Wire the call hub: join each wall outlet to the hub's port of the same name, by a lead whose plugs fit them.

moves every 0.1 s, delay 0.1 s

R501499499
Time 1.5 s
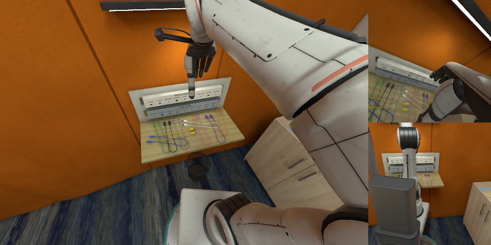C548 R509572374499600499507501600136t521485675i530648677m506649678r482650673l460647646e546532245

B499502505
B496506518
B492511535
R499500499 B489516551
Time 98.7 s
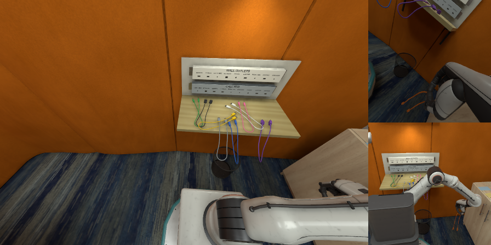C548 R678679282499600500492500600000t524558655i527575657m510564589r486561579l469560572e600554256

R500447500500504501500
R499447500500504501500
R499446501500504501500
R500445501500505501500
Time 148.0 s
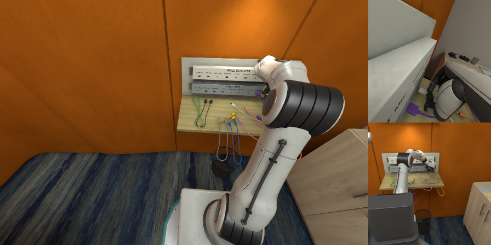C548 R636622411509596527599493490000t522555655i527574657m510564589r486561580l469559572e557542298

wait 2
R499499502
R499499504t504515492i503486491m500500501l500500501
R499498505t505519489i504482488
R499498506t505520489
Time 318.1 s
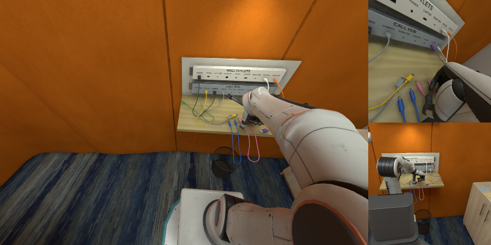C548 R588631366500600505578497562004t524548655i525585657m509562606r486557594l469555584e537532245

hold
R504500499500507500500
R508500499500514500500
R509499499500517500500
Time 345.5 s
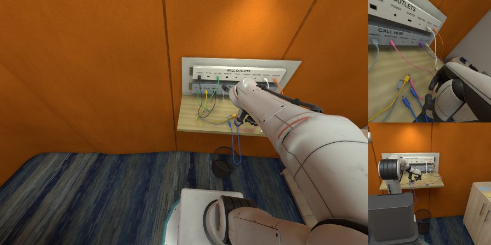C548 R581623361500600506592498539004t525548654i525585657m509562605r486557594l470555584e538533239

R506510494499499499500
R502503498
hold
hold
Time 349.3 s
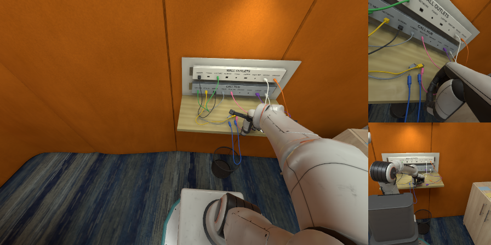C548 R584636358499600506554496584000t524556654i527575656m509562605r486557594l470555584e531534237

hold
Rt501500500i500499500
Rt501503498i501496498m500500497r500500497l500500498
Rt501507497i501493497m500499495r500500496l501500496
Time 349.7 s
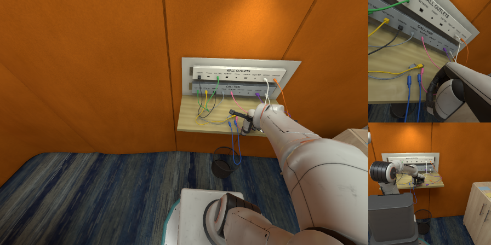C548 R584636358499600506554496584000t524556654i527574656m509562605r486557594l470555584e531534237

Rt501508497i501492497r500500496
Rm500500495r500500496l501501496
Rm500500495r500500496l501501496
Rm500500496r500501496
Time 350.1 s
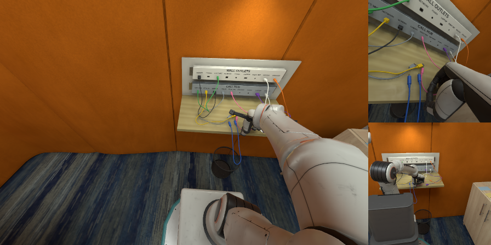C548 R584636358499600506554496584000t525556653i527574655m509562599r486557588l470556579e531534237

Rm500500496r500501496l500501497
Rm500500496r500501496l500501497
Rm500500496r499501496l500501497
R500507498m500501496r499501497l500501497
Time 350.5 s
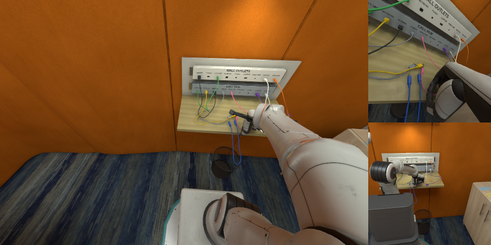C548 R584636358499600506554496584000t525556653i527574655m510562594r486557584l470557575e531534237

R501502498
R504497498499501500500m500502498r500502498l500501499
R509495499499507500500
R514494501500514500500t501509496r500502499
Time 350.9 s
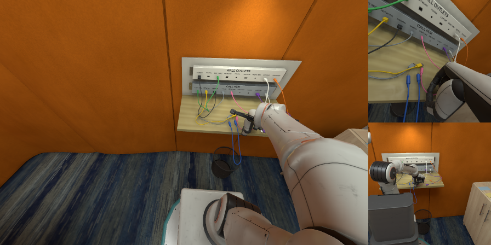C548 R585635358498600505555497584000t525556654i527573656m510563590r486559581l469559573e531534237

R516495502500518500500r499502499
R517496503500517500500i502492496
R514500503500513499500
R510505502500509499500
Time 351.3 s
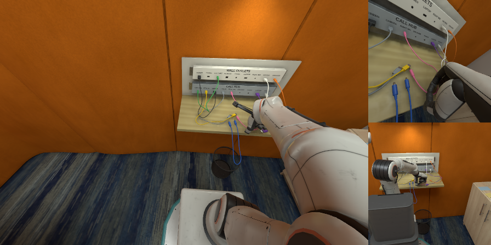C548 R592633358498600505574498567000t525556655i527574657m510564589r485561580l469559572e533533239

R506507501
R504508500t501509495
R502506500
hold
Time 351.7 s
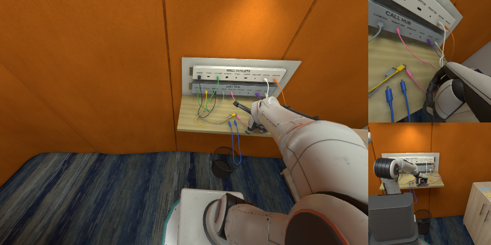C548 R595636359499600506577497563000t525556654i528573656m510564589r485561580l469559572e534533243

hold
R505499499t500510496
R509495499
R514494501500498500500
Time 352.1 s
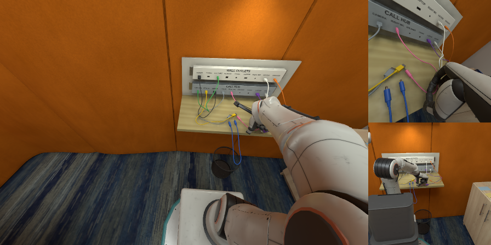C548 R596635359500600505578497563000t525556655i528573657m510564589r485561580l469559572e534532243

R516496502500496500500i501491495
R516499502500496499500
R514502501500496499500
R510506500
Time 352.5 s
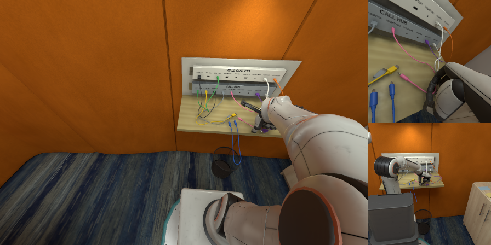C548 R602634360500600505574497567000t525556655i528573657m510564589r485561580l469559572e534532246

R506507500
R503505499t500506497i500496497m500499503r500499502l501499502
Rt499498499i499505499m499499508r500499505l501499505
Rt499493500i498511500m499498514r501495510l502496508
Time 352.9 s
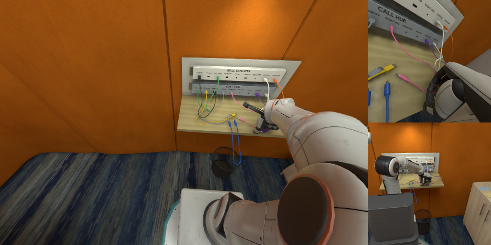C548 R605636360500600505573496568000t525556655i528573656m510564590r485561580l469559573e535532248

Rt500492501i498511501m499499512r500497510l501498509
Rt500491502i498510502r500499507l500499506
Rt499493502i498507502r500500503l500500503
Rt499494502m500500501r500500502l500500502
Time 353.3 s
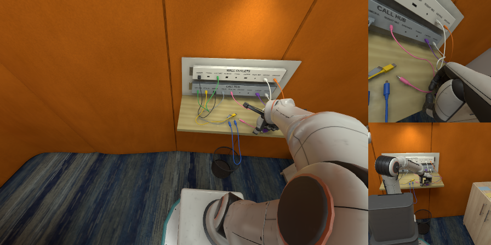C548 R605636360500600506573496568002t525550653i526584655m509562605r486557592l470556583e535532248

Rt499495502
Rt499495503i499503502
R500502499t500498502i499503501
R500497499t500504500i500498500m500500498r500501498l501500498
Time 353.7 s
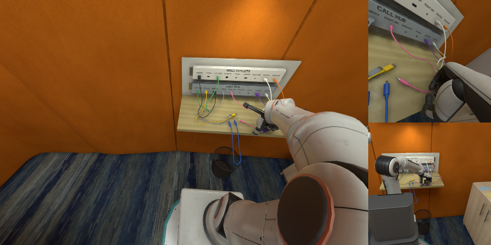C548 R605636360500600506573496568005t524548654i525586656m509562606r486557594l469556585e535532248

R499493499t501508497i501493497m500499495r500500496l501501496
R499493500t501509496i502492496r500500496
Rt500497501i500501501m500500503r500500502l500499502
Rm500500503r500500503l500500503
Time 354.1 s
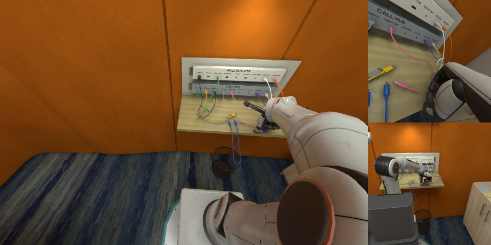C548 R605634360500600505573497568000t525555652i526580654m509561601r486557590l470556581e534532247

Rt499494503m500501503r500500503l500500502
Rt499497501i499502501m500501501l500500501
R497497502500505500500t500493500i499507500
R494492504500512500500t500493500i499507500
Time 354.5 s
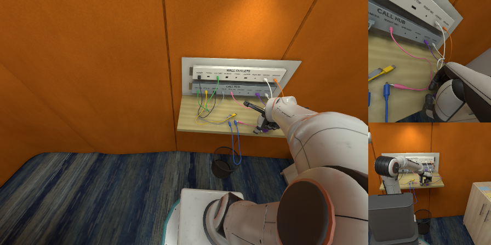C548 R605634360500600505574497567004t524548654i525586657m509562605r486557594l469556585e534532247

R492489506500517499500l501500500
R491490507500518498500
R490492508499517498500t500499500
R490493508499518498500
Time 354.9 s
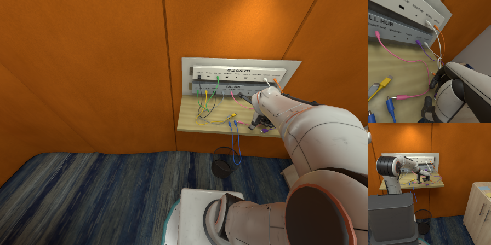C548 R601630362503600505588495548014t524542654i525592656m509562605r486557594l470556585e536532247

R488496509500518499500
R487498509500517499500
R486500509499517499500
R485501510499517499500
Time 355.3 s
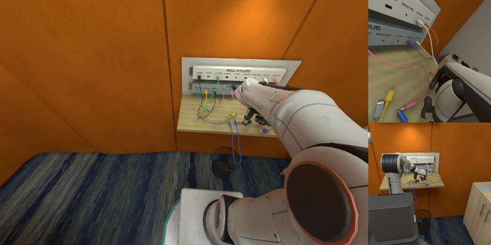C548 R596628366506600504597493522014t524541654i525592656m509562605r486557594l470556585e540531254

R485502509499517499500
R485502509499517499500
R485502509500517499500
R486502509500517499500
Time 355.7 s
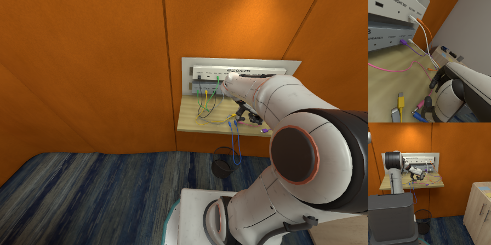C548 R589628370509600502600491496014t524541654i525592656m509562605r486557594l470556585e542531266

R486502509499517500500
R486502510499517500500
R486501509499517500500
R485501509500518499500
